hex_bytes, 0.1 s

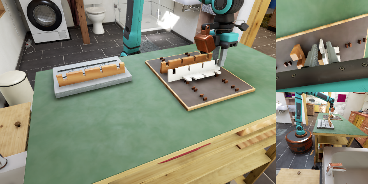R 333 346 643, 7 98 -18, 36 -19 -91, 24. Base. Camera 1253, 0 62 79, 100 0 0

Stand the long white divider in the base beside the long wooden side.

800800800800800800C7B800800800
